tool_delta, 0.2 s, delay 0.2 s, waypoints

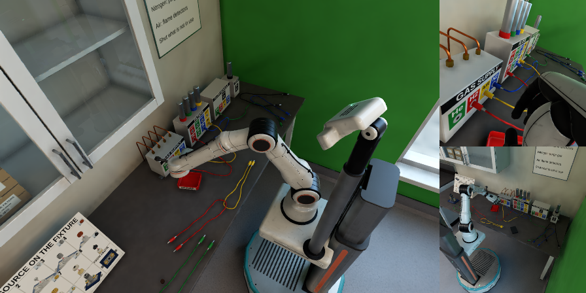R -275 1104 879, -25 95 19, 39 -8 92, 9, tips 24 45 155, 25 88 157, 9 62 99, -14 58 90, -31 56 80. Base. Camera 2049, -5 73 68, 100 7 0

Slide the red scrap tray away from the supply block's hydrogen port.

R425439505513491478501t500499500i500500500m500500505r500500504l500500502 B500500500
